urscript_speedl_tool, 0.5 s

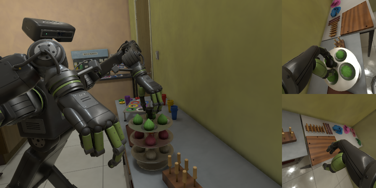R -91 207 320, 0 100 1, 84 0 -55, 43, tips 15 17 125, 24 76 125, 6 76 125, -10 40 66, -22 39 59. L 20 241 667, 0 100 2, -70 -1 71, 40, tips 15 -19 124, 24 -74 125, 7 -74 125, -10 -40 66, -21 -39 59. Base. Camera 479, -2 25 97, 100 7 0

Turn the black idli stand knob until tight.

speedl(in_tool([0.000, 0.000, 0.000, 0.00, 0.00, 0.00]), a=5) # right
rq_move(139) # right
set_thumb([0.000, 0.000, 0.000]) # right
set_index([0.000, 0.000, 0.000]) # right
set_middle([0.000, 0.000, 0.000]) # right
set_ring([0.000, 0.000, 0.000]) # right
set_little([0.000, 0.000, 0.000]) # right
speedl(in_tool([-0.001, -0.002, 0.000, -0.01, 0.03, -1.98]), a=5) # left
rq_move(150) # left
set_thumb([0.000, 0.000, 0.000]) # left
set_index([0.000, 0.000, 0.000]) # left
set_middle([0.000, 0.000, 0.000]) # left
set_ring([0.000, 0.000, 0.000]) # left
set_little([0.000, 0.000, 0.000]) # left
set_base([0.000, 0.000, 0.000])
